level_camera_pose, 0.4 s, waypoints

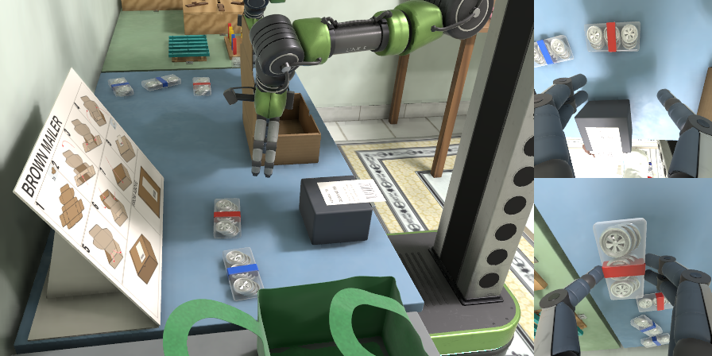R -43 546 1547, -9 100 1, 2 1 -100, 48, tips 0 -31 145, 12 33 147, -12 33 147. L 5 490 842, -9 99 -12, 4 13 99, 90, tips 0 54 146, 12 -53 147, -12 -53 147. Base. Camera 1416, 1 54 84, 100 -2 0
R489636637491600501502501400048t500500500i500500500m500500500 L501623461491599488504513599090t500500500i500500500m500500500 B500500500

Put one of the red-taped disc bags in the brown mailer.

R498630608495600501508501400033t500509498i500493499m500492499 L495621455501600497444503583091
